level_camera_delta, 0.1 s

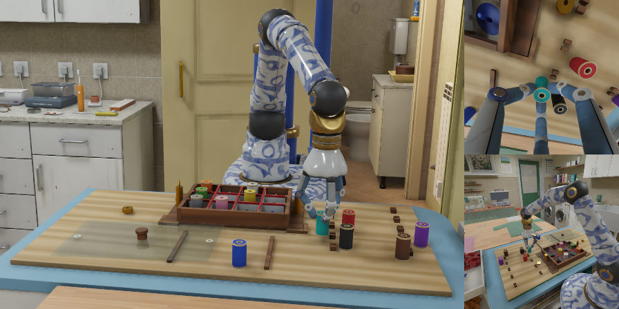R 198 428 1148, 1 100 0, 93 0 -36, 22, tips 0 -19 145, 17 9 145, -16 8 145. Base. Camera 501, 0 25 97, 100 -1 0

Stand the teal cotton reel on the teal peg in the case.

R484466518500500500485t500513494i483491490m517492490 B500500500
